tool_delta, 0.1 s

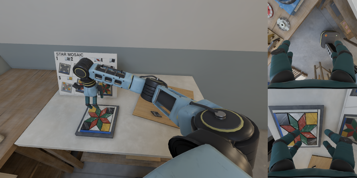R -209 472 385, -1 100 1, 8 -1 100, 62, tips 18 -39 131, 19 39 131, -19 39 131, -19 -39 131. L -529 284 -133, 0 100 0, 77 0 64, 112, tips 19 66 131, 19 -66 131, -19 -66 131, -19 66 131. Base. Head -40 44. Camera 1442, 0 70 72, 100 0 0

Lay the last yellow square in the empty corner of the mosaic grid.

R440503487501499500501t500500500i500501500m500500500r500500500 L500500500500500500500 B500500500
